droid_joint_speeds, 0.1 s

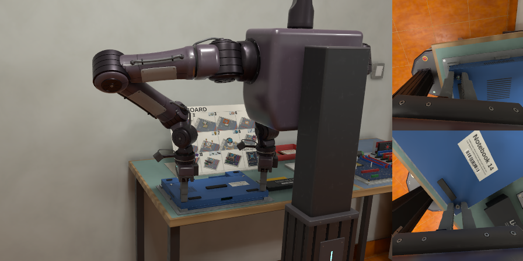R joints 75 12 -116 119 -71 -27 134, 231 -24 44, 0 0 -100, 87 -49 0, 14. L joints 74 79 -120 133 -54 -32 32, 231 276 45, 0 0 -100, 98 -21 0, 14. Torso joints 802. Base. Camera -911 690 570, 90 -36 -24, -36 -93 2

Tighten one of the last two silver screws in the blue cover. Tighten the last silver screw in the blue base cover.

[0.22, -0.13, -0.17, 0.01, 0.19, 0.14, -1.87, 0.87, 0.19, -0.03, -0.19, 0.00, 0.02, 0.02, 2.04, 0.79, -0.001, 0.000, 0.000, 0.00]
